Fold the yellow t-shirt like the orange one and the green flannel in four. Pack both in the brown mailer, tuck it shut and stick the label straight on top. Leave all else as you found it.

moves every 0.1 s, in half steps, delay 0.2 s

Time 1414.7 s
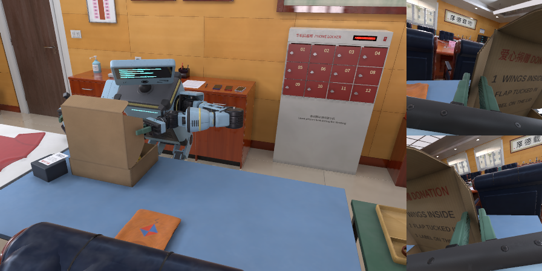C524 R336624562508500400400499492018e296676661 L426626533434499425425500566018e539625583

R514504500500516500500 L492498509503484500508
R517506500501526499497 L492500509500472500500
R494506494500500500496 L499504493500506500500
R496504496500500500500
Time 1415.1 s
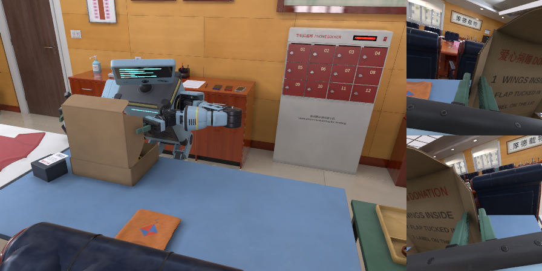C524 R336624563505500400400499495018e296676660 L426625535441500419419500559017e536624581

hold
R494504497500502500500
hold
R496504496501500499500e496494501
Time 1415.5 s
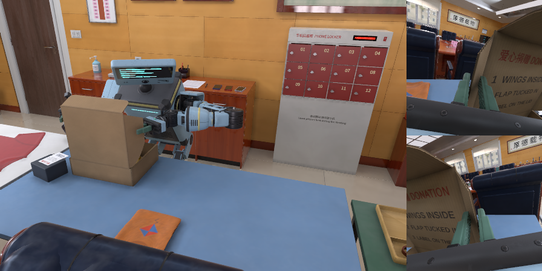C524 R337624562505500400400499495015e296677660 L426625534436500423423499564017e538625582

Re490488504
Re487484507
R500500500500500500500e501502499
R500500500e507508496
